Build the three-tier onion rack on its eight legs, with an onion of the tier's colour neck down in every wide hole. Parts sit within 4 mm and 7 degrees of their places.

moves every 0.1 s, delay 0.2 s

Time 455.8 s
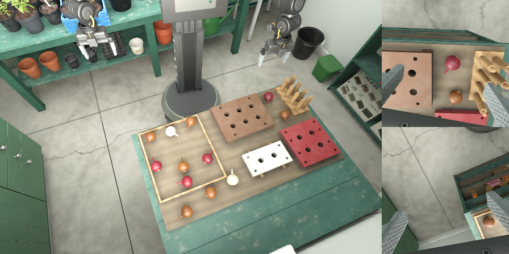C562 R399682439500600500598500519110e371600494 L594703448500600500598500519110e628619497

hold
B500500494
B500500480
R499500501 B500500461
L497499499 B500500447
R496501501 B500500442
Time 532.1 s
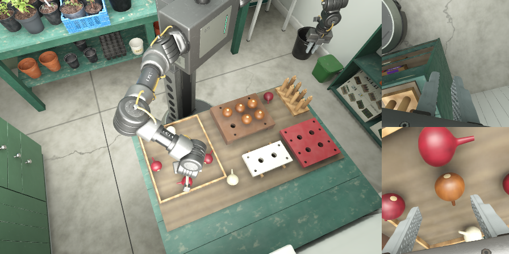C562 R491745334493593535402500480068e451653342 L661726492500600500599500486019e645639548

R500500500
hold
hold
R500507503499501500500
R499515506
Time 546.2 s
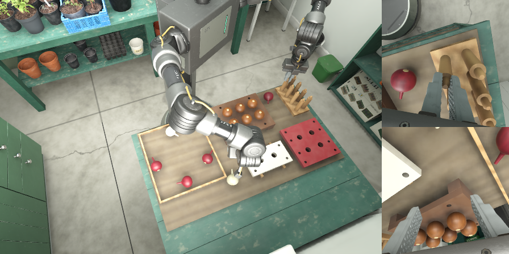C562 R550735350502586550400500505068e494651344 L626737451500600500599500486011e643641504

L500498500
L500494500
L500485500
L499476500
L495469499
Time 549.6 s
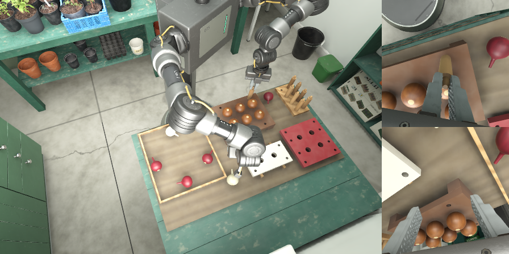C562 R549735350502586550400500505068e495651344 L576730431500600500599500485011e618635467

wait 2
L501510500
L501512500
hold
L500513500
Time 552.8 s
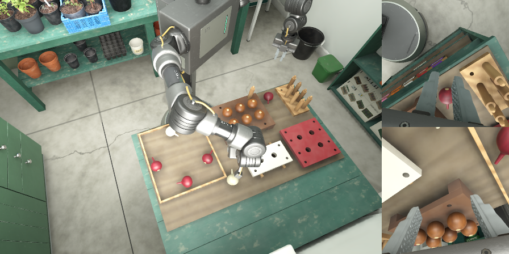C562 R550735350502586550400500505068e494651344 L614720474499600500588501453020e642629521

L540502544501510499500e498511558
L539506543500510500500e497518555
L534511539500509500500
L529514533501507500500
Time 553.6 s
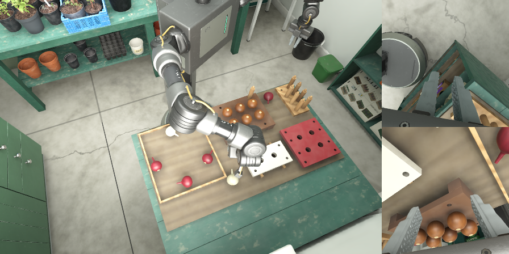C562 R550735351502586550400500505068e494651344 L640726504499600500575501434020e642641561

hold
L500500500
hold
B500500496
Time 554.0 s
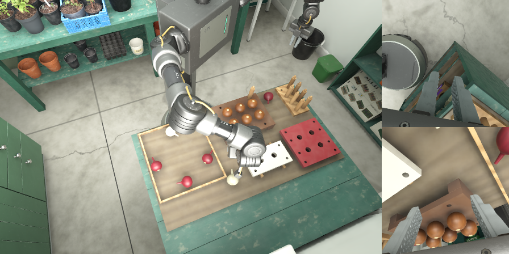C562 R550735350502586550400500505068e494651344 L641726505500600500574500433020e642642563

R500500500 B500500486
B500500471
R498500499 L499500498 B500500456
B500500443
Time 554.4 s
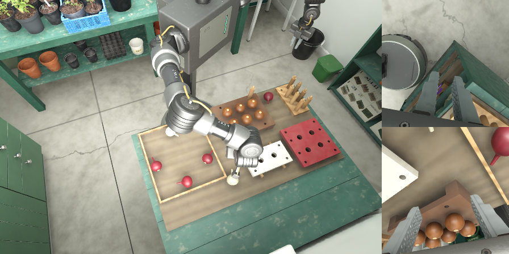C562 R546735349504586550400500508068e492651344 L641726501500600500572500431020e643642561

B500500435
R498500499 B500500431
B500500429
L500500500 B500500431
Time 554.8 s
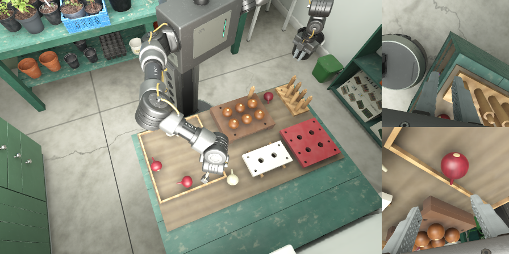C562 R520735343512586549403500525068e468651347 L640726476500600500559500419020e652642537

B500500438
L500500500 B500500446
B500500459
R502500501 L501500502 B500500472
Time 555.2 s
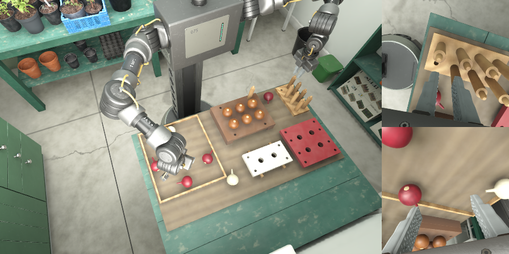C562 R492735342521586546409500542068e438651357 L634726450500600500544500410020e657642504

B500500487
R503500501 L502500503
hold
hold
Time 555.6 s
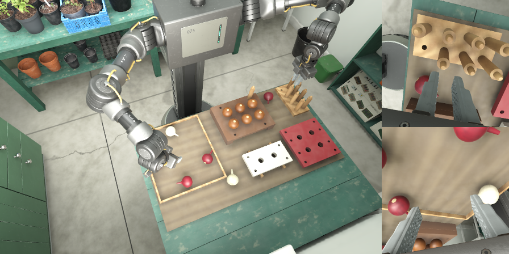C562 R478735344525586544414500550068e426651364 L629726439500600500535500406020e658642490

hold
hold
L500506501
L501514503500499500500
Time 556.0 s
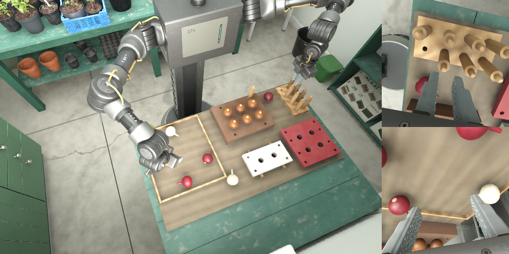C562 R479735344525586544413500550068e426651363 L630726439500600500535500406020e658642490

L501519503
L501520502500499500500
L500518501
L500514501
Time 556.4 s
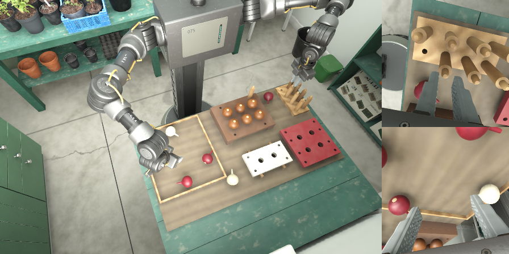C562 R479735344525586544413500550068e426651363 L630731440500600501536500407020e658645490

L500509500
L500505500
hold
hold
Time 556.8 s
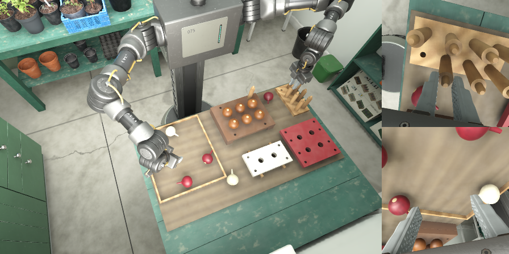C562 R479735344525586544413500550068e426651363 L630737440500600501537500407020e659648489

L500500500500500500481
hold
hold
hold
hold
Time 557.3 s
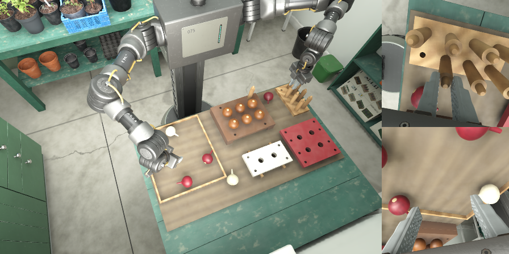C562 R479735344525586544413500550068e426651363 L630737440500600500536500407012e659648489

L500496500
L500490500
L499480500
L498472498
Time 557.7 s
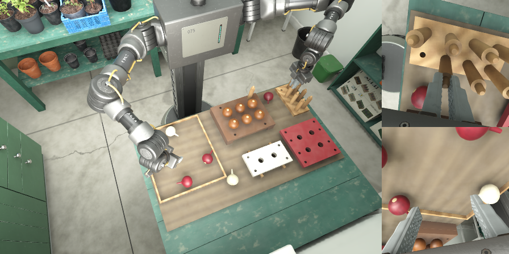C562 R479735344525586544413500550068e426651363 L630736440500600500537500407011e659648489

L494467494e494479498
L488468486500500500500e491474489
L480476476
L473485466
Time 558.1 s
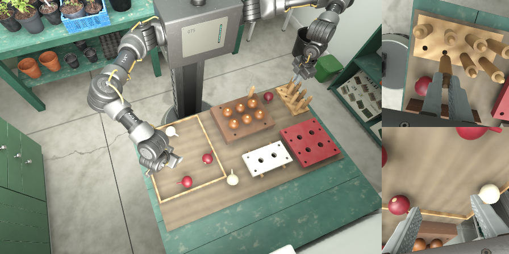C562 R479735344525586544413500550068e426651363 L629725439500600500537500407011e658643490

L466492458
L462497454
L461500452
L461501452e469491446
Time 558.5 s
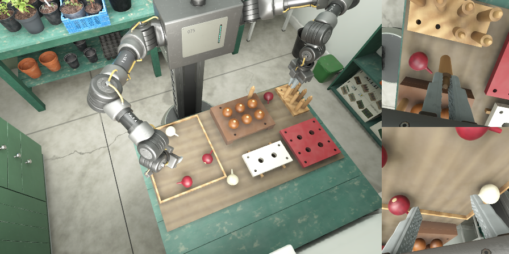C562 R479735344525586544413500550068e426651363 L618720425500600501537500407011e652634476

L461501452e466493448
L462503454e465497451
L466506459
L471509465
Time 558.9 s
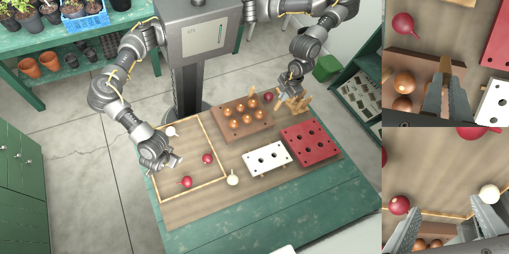C562 R479735344525586544413500550068e426651363 L602720406500600501537501407011e640631453

L481508476
L488505485
L495502494
hold
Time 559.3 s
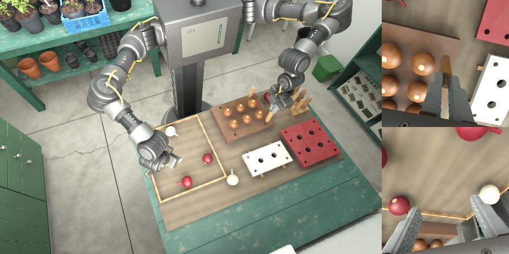C562 R478735344525586544413500550068e426651363 L592723393500600501537501407011e629632439

hold
L500500500
hold
L500502500
L501505500
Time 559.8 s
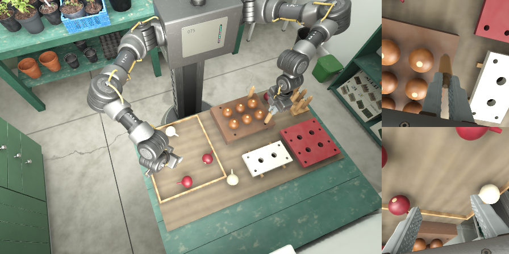C562 R479735344525586544413500550068e426651363 L591724392500600500537500407011e627633437

L501508501
L501508501
L500510501
L500512500
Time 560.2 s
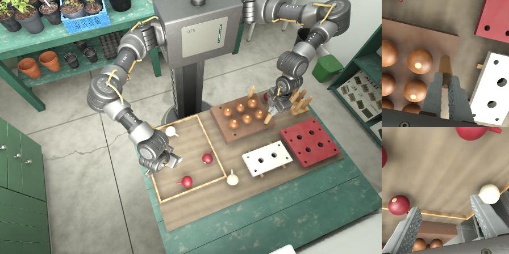C562 R479735344525586544413500550068e426651363 L591726392500600500537500407011e628634437

L500514500
L500516500
L501515500500500500500
L501512500
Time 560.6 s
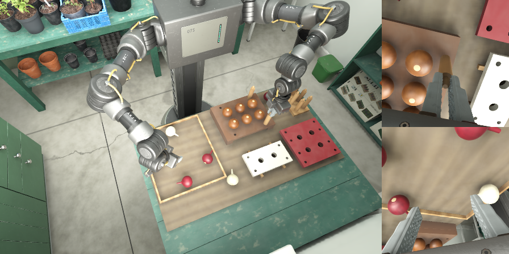C562 R478735344525586544413500550068e426651363 L591728392500600500537500407011e628636436

L501509500
L501509500
hold
hold
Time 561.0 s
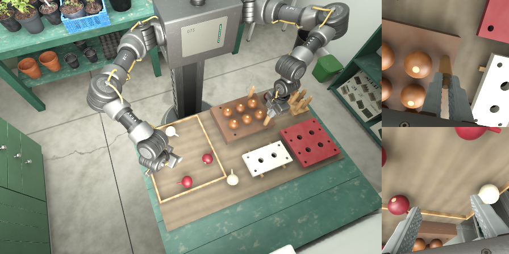C562 R478735344525586544413500550068e426651363 L591730392500600500537499407011e628638435

L501505500
L501501500501500500510
L501500500501500500509
hold
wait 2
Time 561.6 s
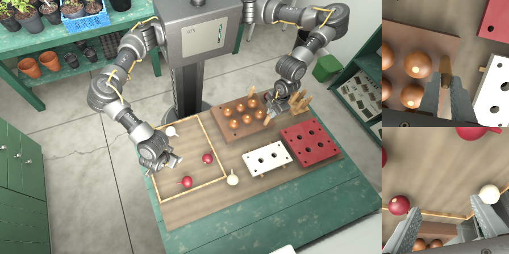C562 R479735344525586544413500550068e426651363 L591730392500600500537500407020e628638435

L500497500
L500493500e499492503
L500487500
L501485501
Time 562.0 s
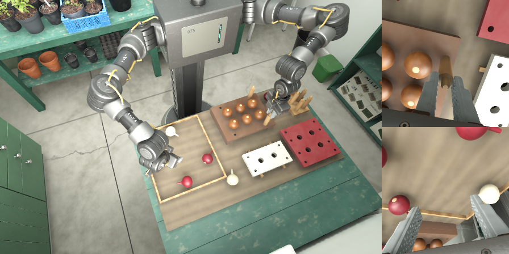C562 R478735344525586544413500550068e426651363 L591730392500600500537500407020e628637435

L505487503499501500500
L511492507500503500500
L521497512500507500500
L531499516500510500500
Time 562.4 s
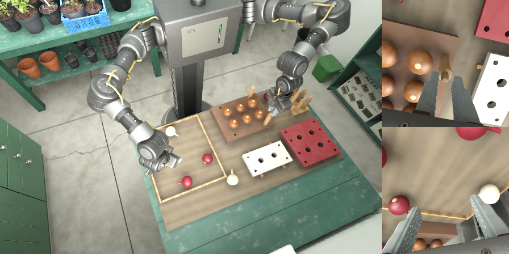C562 R478735344525586544413500550068e426651363 L592725392500600500536500407020e628634437

L541500522500512500500
L546500525500514500500e528499536
L549500527500515500500e527499539
L550500527500516500500e526501540
